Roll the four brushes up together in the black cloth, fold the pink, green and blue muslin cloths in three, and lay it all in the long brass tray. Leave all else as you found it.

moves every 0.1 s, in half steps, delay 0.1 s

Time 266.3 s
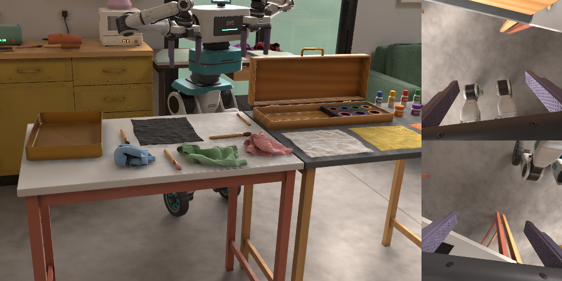C520 R472607794500600500580500561128e404567813 L552597813500600500421500439128e591540876

hold
R500496500 L500496500
R500484500e500484500 L500484500e500484500
R500468500e500466500 L500468500e500466500
R500454500e500456500 L500454500e500456500
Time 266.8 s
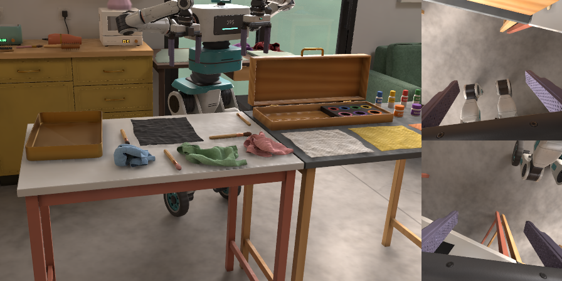C520 R472603794500600500580500561128e404563813 L552593813500600500421500439128e591536876

R500446500e501452498 L500446500e498454501
R500450500e502454499 L500450500e498454501
R500460500e500458500 L500460500e500458500
R500460500e500458500 L500460500e500460500
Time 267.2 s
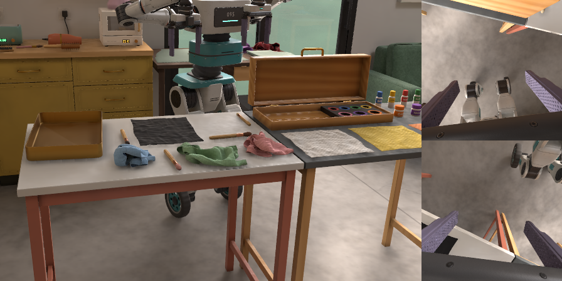C520 R472591794500600500580500561128e405553813 L552581813500600500421500439128e591526876

R500460500e500460500 L500460500e500460500
R500462500e500462500 L500462500e500460500
R500464500e500462500 L500464500e502462499
R500472500e499466502 L500472500e504466499
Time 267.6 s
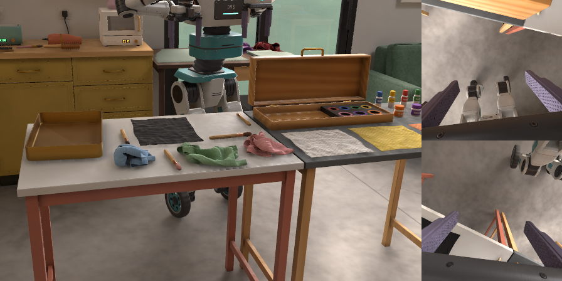C520 R472583794500600500580500561128e405544813 L551572813500600500421500439128e591517876

L500488500e504482499
Le502496499
hold
hold
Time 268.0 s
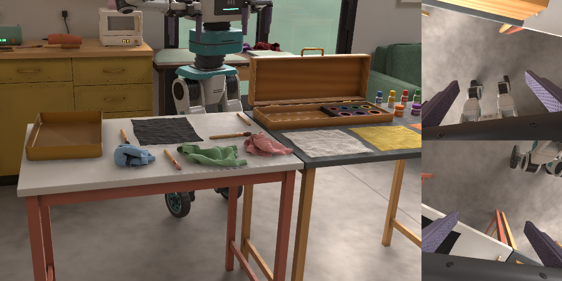C520 R472582794500600500580500561128e404542813 L552572813500600500421500439128e591515876

hold
B500500499
B501500494
B502500487
B503500479
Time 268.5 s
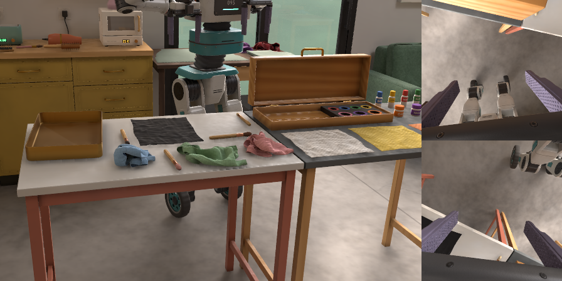C520 R470582795500600500581500559128e403542815 L550572812500600500420500441128e591515874

B504500472
B505500465
R498500501 B506500459
L498500499 B507500453
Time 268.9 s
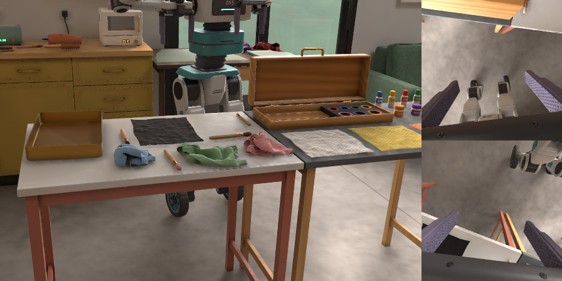C520 R457582798500600500587500549128e394542824 L539572805500600500413500451128e588515863

B508499447
B509499441
B510499436
B510500432
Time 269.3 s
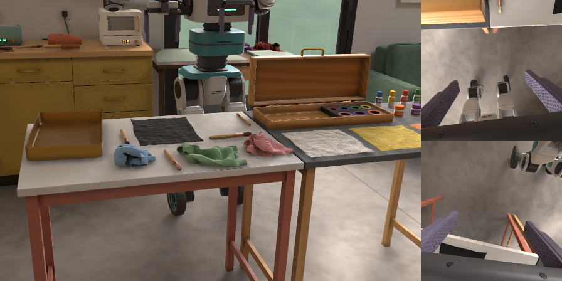C520 R441582803500600500594500534128e382542841 L523572797500600500406500465128e579515845

B511500428
B511499425
R498500501 B512499422
B512499420
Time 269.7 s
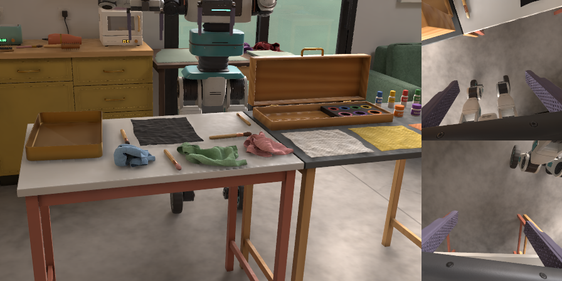C520 R421582816500600500599500512128e372542866 L499572791500600500401500488128e565515825

B512499419
B512499418
B512499418
L498500501 B512499418
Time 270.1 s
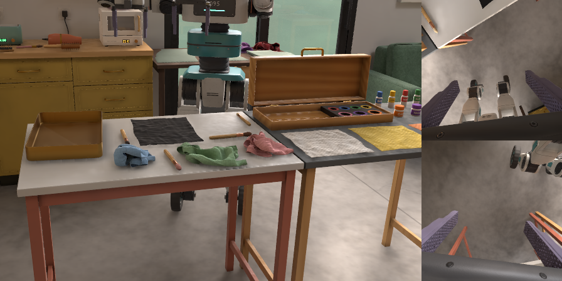C520 R400582837500600500599500483128e367542896 L468572792500600500401500516128e544515808

B512499420
B512499421
B511499424
B511500427
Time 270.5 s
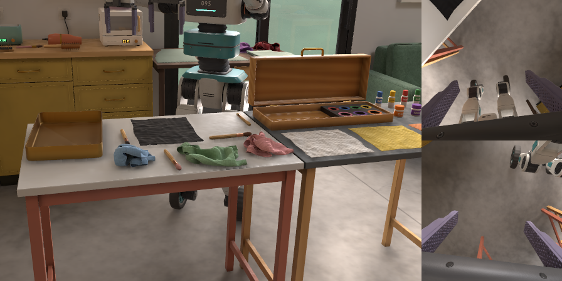C520 R389582857500600500593500463128e370542924 L445572798500600500407500537128e520515796

B510500431
B510499435
B509499440
R500500500 L500500500 B508500445
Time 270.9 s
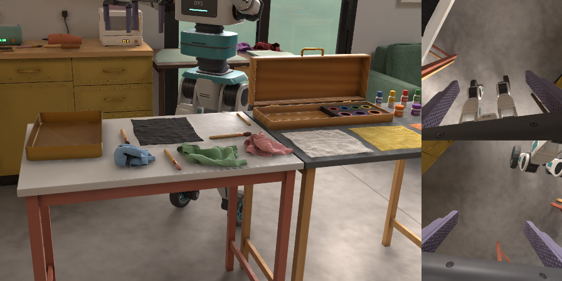C520 R382582877500600500583500445128e378542947 L426572808500600500416500555128e498515791

B507500450
B507500456
R499500498 B506500463
L499500498 B505500470
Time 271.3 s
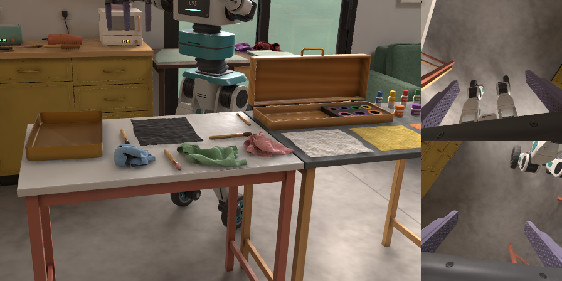C520 R380582891500600500575500434128e386542961 L414572817500600500425500566128e484515790

B503500477
B502500484
L502500499 B501500492
R499500498 B502500498
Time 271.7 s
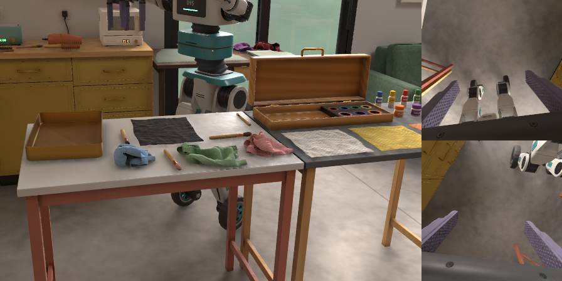C520 R380582897500600500571500430128e389542966 L410572821500600500428500570128e478515790

B509500500
L499500498 B519500500
B529500500
B539500500
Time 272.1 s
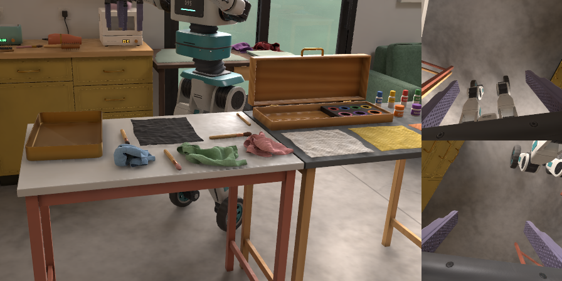C520 R375582891500600500571500430128e384542961 L405572815500600500428500570128e473515785

B547500500
B554500500
B559500500
B563499500
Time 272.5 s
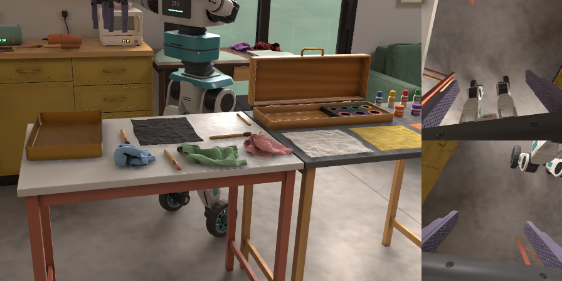C520 R359582875500600500571500430128e367542944 L389572798500600500428500570128e457515768

B566499499
B567500499
B565501500
B562500500
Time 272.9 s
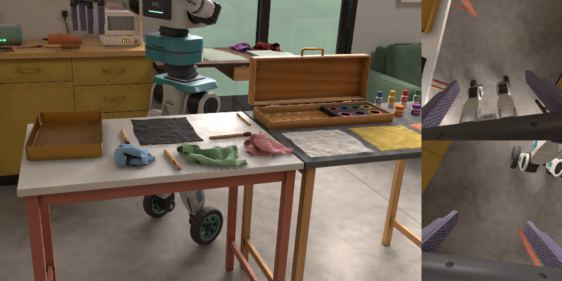C520 R338582854500600500571500430128e347542923 L368572777500600500428500570128e436515747

B558500500
B553500500
B546500500
B537500500
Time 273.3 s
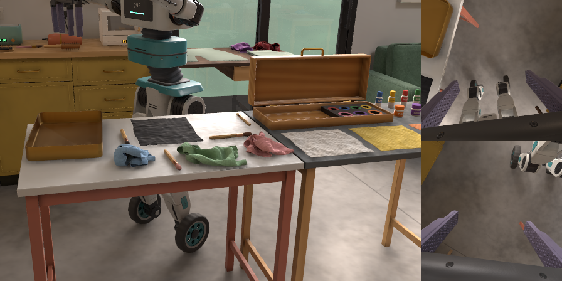C520 R321582836500600500571500430128e330541906 L351572760500600500428500570128e419515730

B528500500
B518500500
B508500500
B502500504
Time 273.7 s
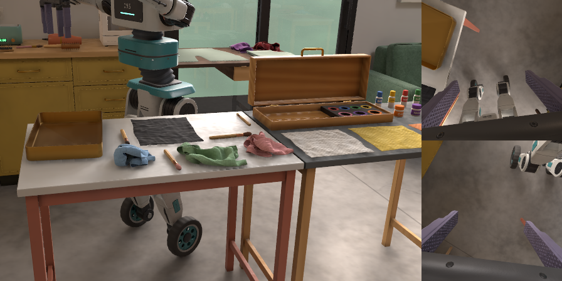C520 R315582830500600500571500430128e324541900 L345572754500600500428500570128e413515724

B502500511
B505500520
B509500530
R499500496 B511500539
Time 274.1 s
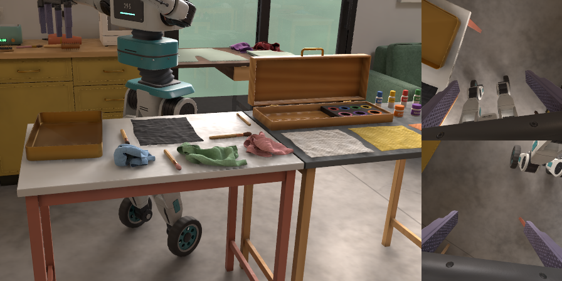C520 R313582820500600500576500435128e318542892 L348572746500600500423500564128e417515721

L501500498 B513501547
B514501554
L501500498 B516501560
B517501566
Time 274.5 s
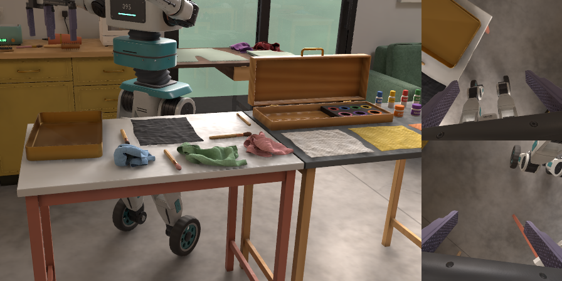C520 R310582793500600500586500449128e304541867 L358572727500600500413500550128e429515715

B519501571
R501500498 L502500499 B519501575
B520501577
B521502579
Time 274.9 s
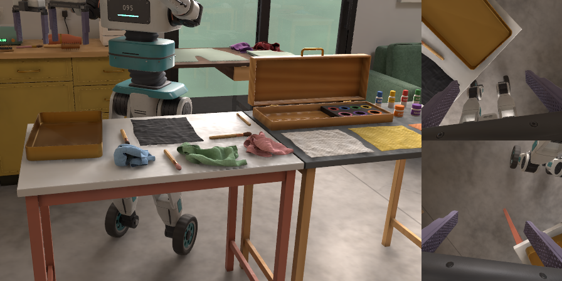C520 R314582758500600500596500471128e290541829 L376572704500600500404500529128e448515709

B521502580
B520502580
B520501578
B520501575
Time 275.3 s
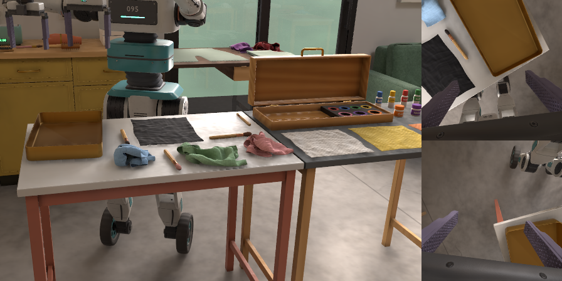C520 R325582727500600500600500492128e287541786 L397572688500600500400500508128e468515708

B519501571
B517501567
B515501561
B514501555
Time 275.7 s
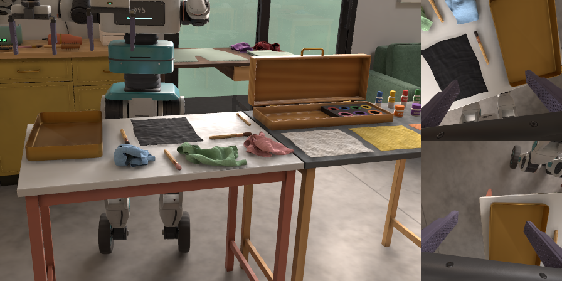C520 R343582697500600500599500515128e291541750 L422572676499600500401499485128e485515711

B513501547
R498500501 B511500539
L498500501 B508500531
B505500523
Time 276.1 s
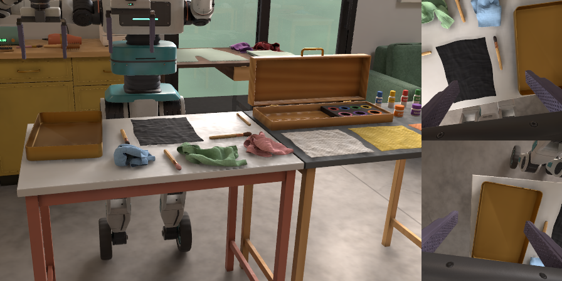C520 R354582684500600500597500526128e298541728 L435572672500600500404500474128e495515715

R499500502 B503500513
R499500502 L498500501
hold
hold
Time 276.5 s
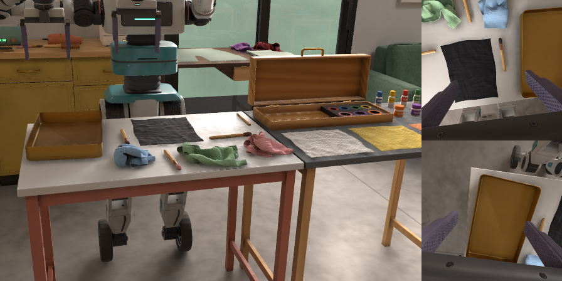C520 R355582683500600500596500527128e299541725 L436572671500600500404500472128e497515715

hold
hold
hold
hold
R527502485498500499494 L529504509500500500494
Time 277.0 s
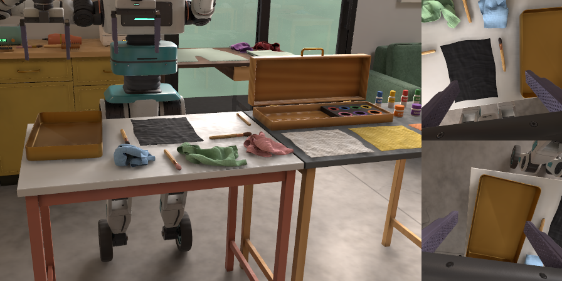C520 R356582683500600500596500527128e299542725 L436572671500600500404500472128e496515715

R556506469496498499488 L557510520500500500488
R569508465496498499500 L570514523
R567508466495498497491 L568516523500500500486
R563510465493498498500 L562516525e566504522
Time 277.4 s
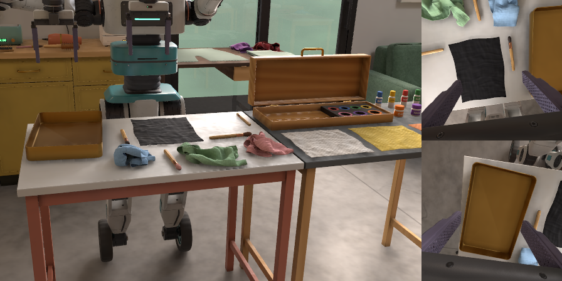C520 R369584676501600497596500529111e305530716 L450574676500600499404499472111e512516719

R563512465493498498494e536466457 L563518527502500499494e562504525
R565514466495498497500 L565520526e561508527
R565516466495498495494 L563522527502500499494
R564516467493498496500 L561522527
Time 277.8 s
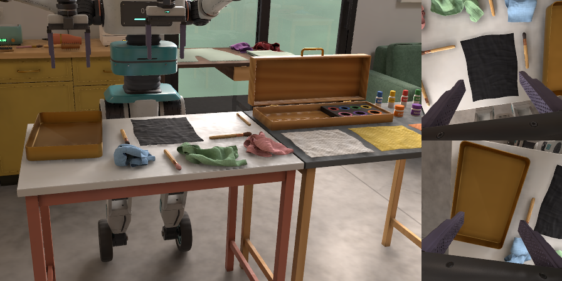C520 R385588667502600493595500530099e314522707 L466579682500600500404499472099e526518725

R562516469493498498494 L562522529500502500495
R560516470493498498500 L562524529
R560518470493498498495 L560526530501500498494
R560520470495498497500 L558526530
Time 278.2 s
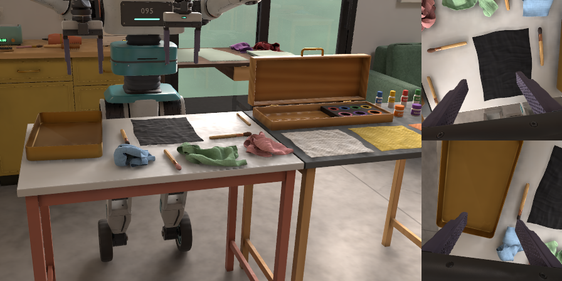C520 R396591661503599489595501531088e325518698 L478584688500600500404500473088e538522732

R560522470495500497494e551488468 L558526530502500499494e547514543
R561522471493500496500e551488472 L560528530e546514548
R559522472493498498494 L558528532500500500494
R557522472495498497500 L556528533
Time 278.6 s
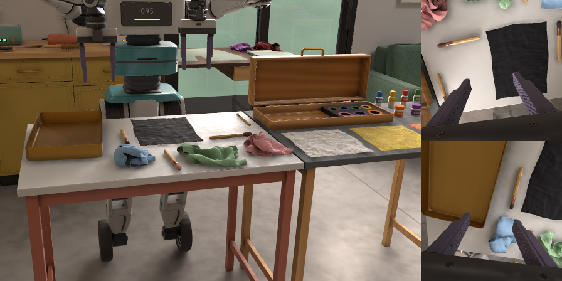C520 R410596655505599485595500532076e337516690 L491590695499600500404499473076e549526743

R559522474495498497494 L558530530501500498495
R559522474493498498500 L556532531
R559524474493498498496 L556530531500500500495
R557524474493498496500 L556532533
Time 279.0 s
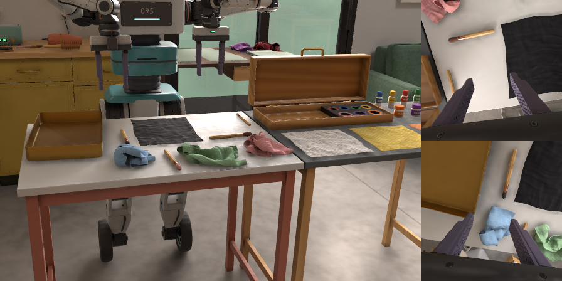C520 R423601649506598481594501533066e349518684 L503597702500600500404500473066e557532754

R557526474493498496496 L554534533500500500495
R555528475493498498500 L552536534
R556532477493500498495e554512486 L553540536502500499495e520520559
R556534477493500498500e555514488 L552542538e516518562
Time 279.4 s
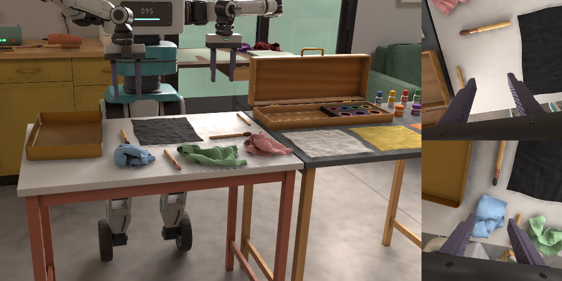C520 R435607643508597476594500534057e361521680 L515605709500600500404500473056e563538768

R556536477493498496496e553518488 L550542540499502498495
R556538477493498496500 L548544541
R554538477493498498496 L548546541500500500495
R554540477493498498500 L549550543
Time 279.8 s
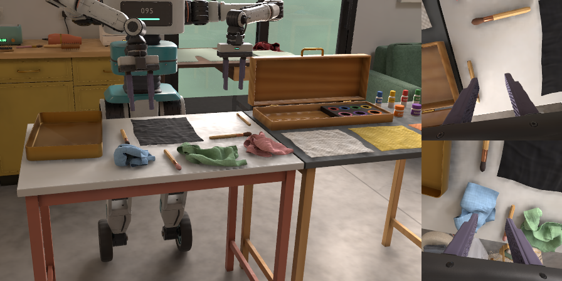C520 R448616638510595472594500535049e373526678 L526615718500600500404500474046e565543782

R555542479493500496495 L547550543502500499494
R553544480493500496500 L547550543
R553544480493498498496 L544548540
R553544482493498498500 L528530526
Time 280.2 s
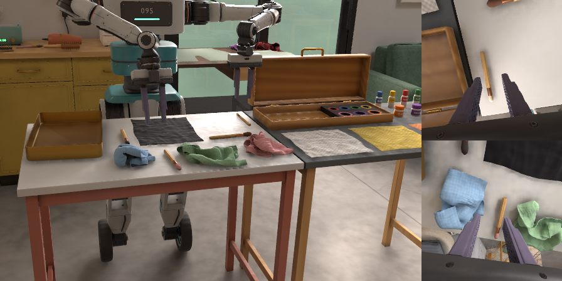C520 R459626633512594468593500536040e385534677 L536626727500600500404500474040e565547796

R549542483
R528528488497500497500 L500500500
hold
R500498500
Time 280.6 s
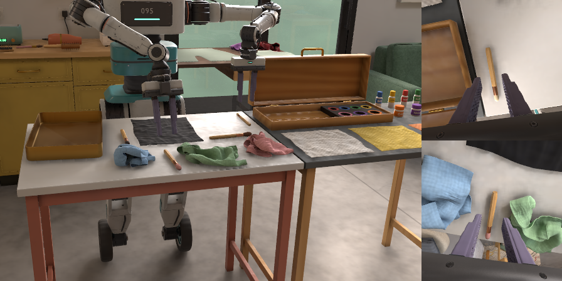C520 R466632631514593466593500536040e392540678 L538628729500600500404500474040e564548797

hold
R501502498500500500497 L500504500
R502518491500500500497 L500524500509500502500
R505532486 L502544499518500506496
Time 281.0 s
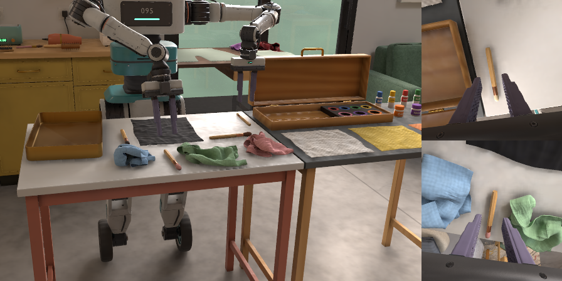C520 R466633630514593465593500536040e392541678 L537630729500600503404500474040e565548795

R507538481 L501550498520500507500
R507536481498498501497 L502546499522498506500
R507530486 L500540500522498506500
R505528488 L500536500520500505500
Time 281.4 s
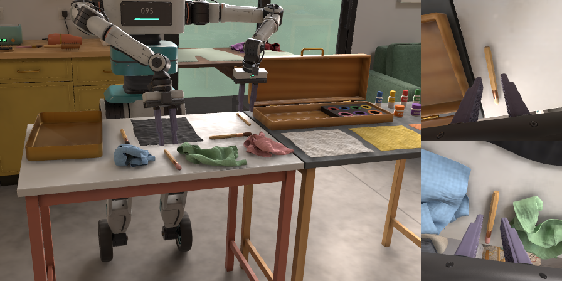C520 R468640626514593465593500537034e396548679 L538640728494598520404500473036e565549782

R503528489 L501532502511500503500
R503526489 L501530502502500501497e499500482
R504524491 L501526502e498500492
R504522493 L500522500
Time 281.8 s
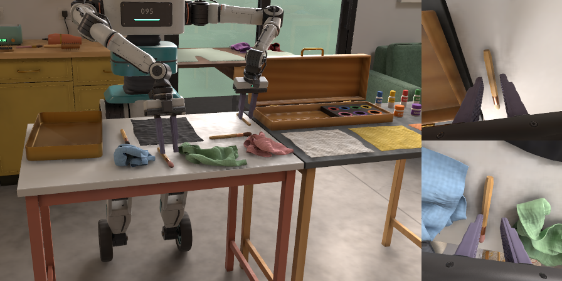C520 R469645624514592465593500537034e399553680 L538647729493597525404500473033e565550776

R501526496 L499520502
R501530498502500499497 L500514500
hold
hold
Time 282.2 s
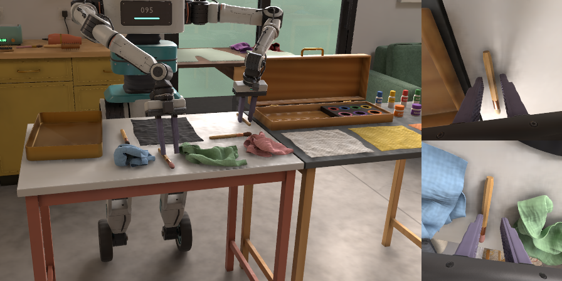C520 R469645623513592464593501537034e401554681 L538649730493597525404500473033e565551776

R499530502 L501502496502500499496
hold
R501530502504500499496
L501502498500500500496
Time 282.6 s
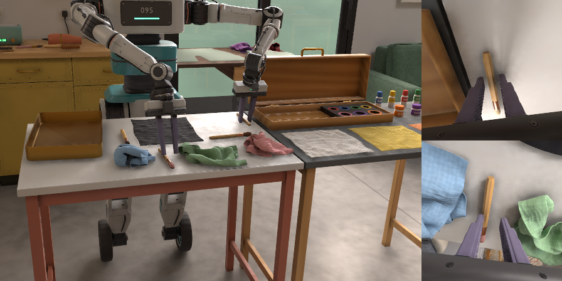C520 R469646622512592463593502536028e401554681 L538649729493597525404500473025e565551775

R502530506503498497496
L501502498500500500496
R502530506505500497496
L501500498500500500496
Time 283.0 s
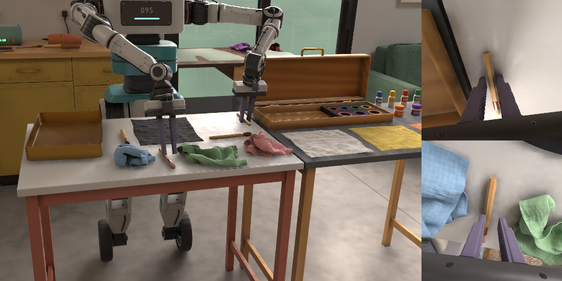C520 R469645622513592463593501537021e400554681 L538649729493597525404500473021e565551776

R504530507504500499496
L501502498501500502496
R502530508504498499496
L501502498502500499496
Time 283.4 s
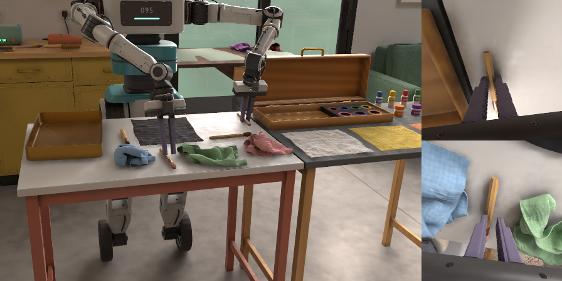C520 R469645622513592463593502537014e400554681 L538649729493597524404500473014e565551776

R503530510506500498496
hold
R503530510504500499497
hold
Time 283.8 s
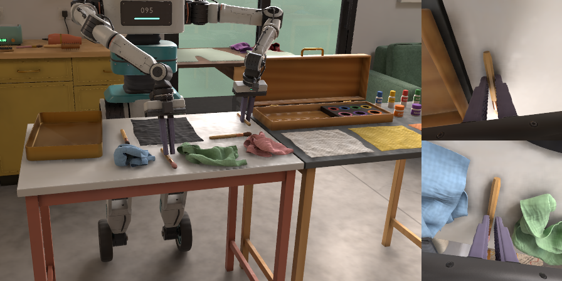C520 R469645622513592463593502536006e400554681 L538649729493597525404500473014e565551776

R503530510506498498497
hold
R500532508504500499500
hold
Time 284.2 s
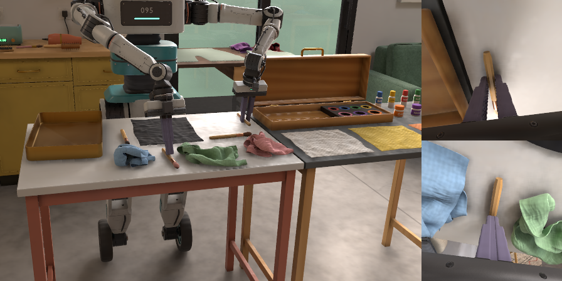C520 R469645622514592463593500537000e400554680 L538649729493597525404500473014e565551776

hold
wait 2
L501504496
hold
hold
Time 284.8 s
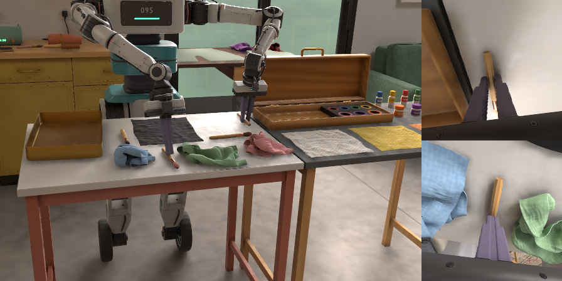C520 R469645622514592463593500537000e400554680 L538649729493597525404500473014e565551775

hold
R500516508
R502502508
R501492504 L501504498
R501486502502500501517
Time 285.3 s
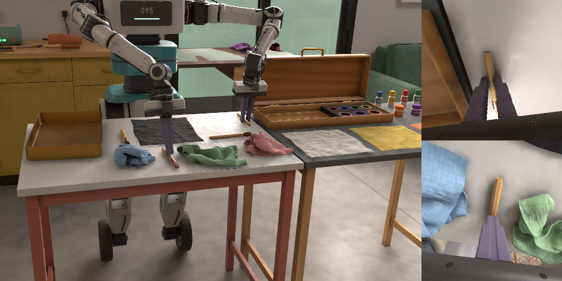C520 R469645623514593465593500537000e399553680 L538649729493596525404500473014e565551775

hold
R502496499500500500500
hold
hold
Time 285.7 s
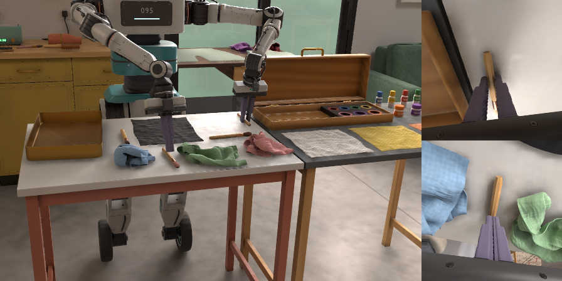C520 R469643623514593465593500537017e399552680 L538649729493596525404500473014e565551775

hold
R500502500500500500517
hold
hold
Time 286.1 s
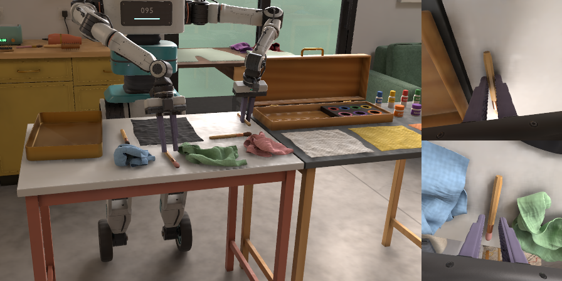C520 R469643623514593465593500537034e399552680 L538649729493596525404500473014e565551775

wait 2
R500504500
R500508500
R500512500
R500514500
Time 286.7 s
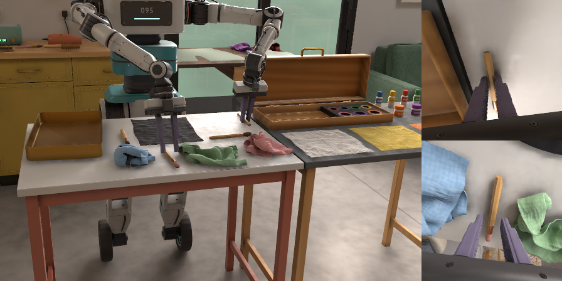C520 R469645623514593465593500537034e400553680 L538649729493596525404500473014e565551775

R501516502
R501516502
R501514502
R500510500
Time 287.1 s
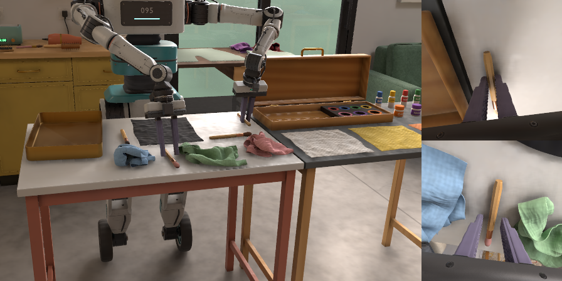C520 R469648623514593465593500537034e400555681 L538649729493596525404500473014e565551775

hold
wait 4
R500500500500500500496
hold
hold
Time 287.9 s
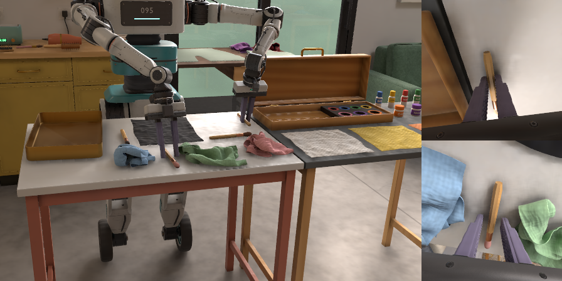C520 R469648623514593465593500537034e400555681 L538649729493596525404500473014e565551775

hold
R500502500500500500496
hold
R500502500500500500496
